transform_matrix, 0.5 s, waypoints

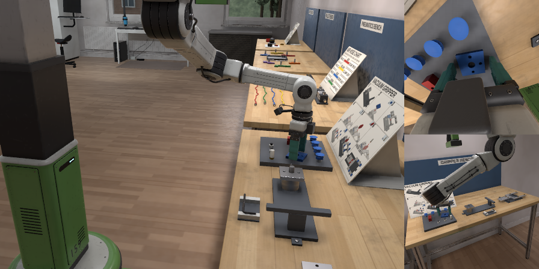R 719 258 37, 0 0 -100, -36 -93 0, 80. Base. Camera 583 -906 528, -16 92 -36, 98 18 2
matrix: 0.934 -0.358 0.000 0.719 -0.358 -0.934 -0.003 0.258 0.001 0.003 -1.000 0.037; gripper: 0.080
base: 0.000 0.000 0.000

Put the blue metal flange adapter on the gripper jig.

matrix: 0.934 -0.358 0.001 0.719 -0.358 -0.934 -0.004 0.259 0.002 0.003 -1.000 0.031; gripper: 0.021
